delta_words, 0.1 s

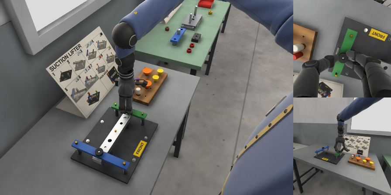R -81 753 698, 0 100 -2, -15 -2 -99, 19, tips 0 -21 176, 15 21 178, -15 21 178. Base. Camera 856, 0 71 71, 100 0 0

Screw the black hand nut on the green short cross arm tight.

R up 1 near 1 cw 23 close 15t500523489i500480492m500481493 B500500500
